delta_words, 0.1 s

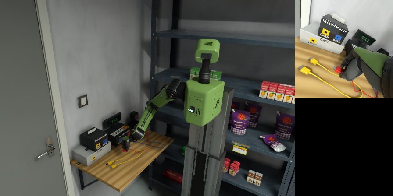R -150 959 1356, -12 99 3, -60 -10 79, 9, tips 13 32 125, 22 59 127, 4 54 126, -13 49 122. Base. Camera 1057, 0 38 93, 100 -1 0

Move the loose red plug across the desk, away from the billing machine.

R down 28 near 1 close 9t504526491i497482493m501492496r500499499
